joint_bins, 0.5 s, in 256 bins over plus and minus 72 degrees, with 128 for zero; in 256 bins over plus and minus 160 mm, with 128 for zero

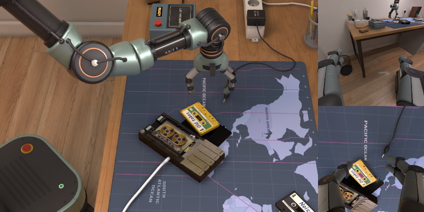R joints 19 37 68 37 -87 26, 500 -511 66, 6 3 -100, 77 -64 3, 78, tips 0 -53 146, 12 44 145, -12 42 145. L joints 27 32 23 102 -94 -37, 503 355 78, 33 -90 -28, -94 -33 -4, 126, tips 0 75 145, 12 -74 147, -12 -74 147. Torso joints 757. Camera -249 -1206 1137, 42 52 -75, 75 -66 -4

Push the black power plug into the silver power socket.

143 123 107 122 135 153 84 128 141 118 128 114 120 128 115 120 128 128 128 128 128 128 255 128 128 128 128 128 128 128 128 128 128
